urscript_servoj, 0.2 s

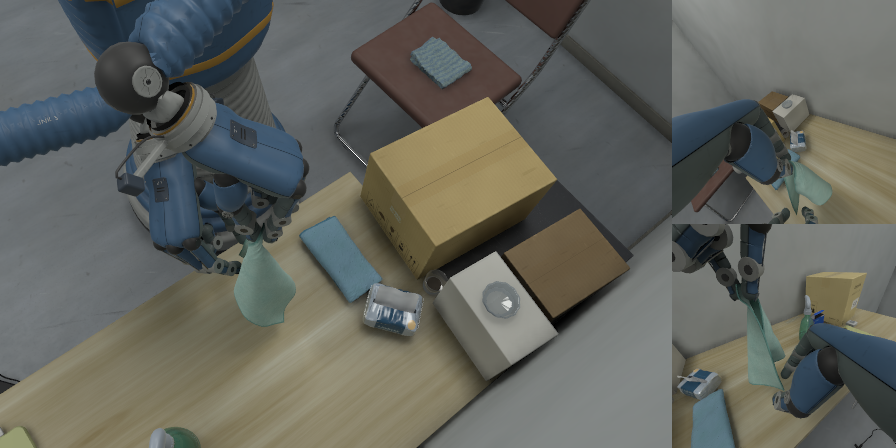R joints 69 56 89 134 -160 -88 144, 625 -241 891, 43 37 -82, 65 -76 0, 18, tips 26 44 198, 28 105 200, 11 70 120, -19 64 107. L joints 114 -22 71 55 90 98 -48, 700 -219 1085, 14 -10 -98, -55 -84 0, 0, tips 26 -59 199, 31 -83 200, 11 -72 101, -18 -68 90. Torso joints 260. Camera 1036 -416 1915, -30 32 -90, 61 79 7
servoj([1.2101, 0.9811, 1.5556, 2.3461, -2.7955, -1.5424, 2.5092]) # right
rq_move(226) # right
set_thumb([0.026, 0.044, 0.198]) # right
set_index([0.028, 0.105, 0.200]) # right
set_middle([0.011, 0.070, 0.120]) # right
set_ring([-0.019, 0.064, 0.107]) # right
servoj([1.9824, -0.3915, 1.2416, 0.9665, 1.5635, 1.7062, -0.8364]) # left
rq_move(255) # left
set_thumb([0.026, -0.059, 0.199]) # left
set_index([0.031, -0.083, 0.200]) # left
set_middle([0.011, -0.072, 0.101]) # left
set_ring([-0.018, -0.068, 0.090]) # left
set_torso([0.260])

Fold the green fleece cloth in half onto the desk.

servoj([1.1968, 0.9541, 1.5718, 2.3105, -2.7994, -1.5331, 2.4974]) # right
set_thumb([0.027, 0.045, 0.198]) # right
set_index([0.028, 0.106, 0.200]) # right
set_thumb([0.028, -0.080, 0.192]) # left
set_index([0.034, -0.065, 0.194]) # left
set_middle([0.011, -0.072, 0.102]) # left
